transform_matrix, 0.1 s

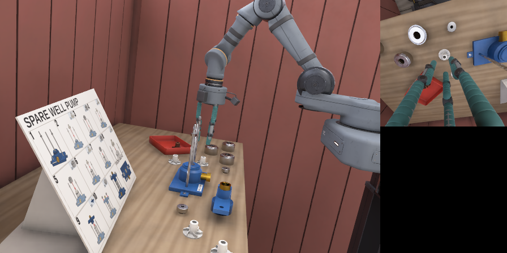R 532 -145 100, 1 0 -100, -50 87 0, 40. Base. Camera 461 1018 410, 11 -97 -23, -98 -14 13
matrix: -0.866 -0.500 0.007 0.532 -0.500 0.866 0.000 -0.145 -0.006 -0.003 -1.000 0.100; gripper: 0.040
base: 0.000 0.000 0.000

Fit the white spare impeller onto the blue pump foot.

matrix: -0.867 -0.499 -0.002 0.526 -0.499 0.867 0.006 -0.140 -0.001 0.006 -1.000 0.073
